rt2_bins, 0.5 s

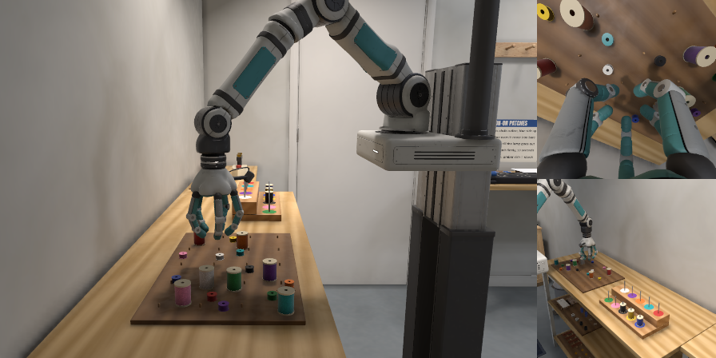R 573 251 104, 0 -1 -100, 32 95 -1, 46, tips 0 -31 147, 29 -9 146, 18 25 147, -19 25 146, -30 -9 146. Base. Camera 455 1190 396, -1 -98 -18, -100 1 1

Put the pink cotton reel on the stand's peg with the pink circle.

0 149 219 119 128 128 128 180 128 128 128 128 128 128 128 128 128 128 128 128 128 128 128 128 128 128
